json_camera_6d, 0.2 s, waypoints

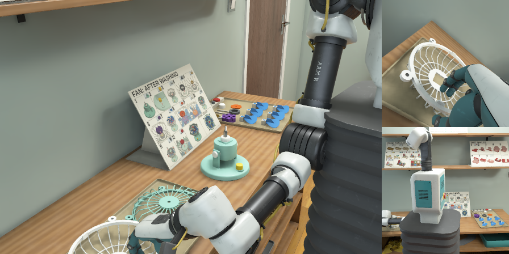R -88 286 746, -13 87 48, -85 -34 39, 40, tips 15 19 125, 23 74 125, 6 74 125, -10 40 66, -21 39 60. Base. Camera 627, -2 -91 -41
{"arm": {"position": [-0.088, 0.286, 0.746], "rotation": [-0.507, 0.364, -0.781, -0.853, -0.344, 0.393], "gripper": 0.040, "thumb": [0.015, 0.019, 0.125], "index": [0.023, 0.074, 0.125], "middle": [0.006, 0.074, 0.125], "ring": [-0.010, 0.040, 0.066], "little": [-0.021, 0.039, 0.060]}, "base": [0.000, 0.000, 0.000]}

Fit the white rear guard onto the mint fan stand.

{"arm": {"position": [-0.088, 0.295, 0.749], "rotation": [-0.507, 0.363, -0.782, -0.853, -0.343, 0.394], "gripper": 0.040, "thumb": [0.015, 0.019, 0.125], "index": [0.024, 0.074, 0.126], "middle": [0.006, 0.074, 0.125], "ring": [-0.010, 0.040, 0.067], "little": [-0.021, 0.039, 0.060]}, "base": [0.000, 0.000, 0.000]}
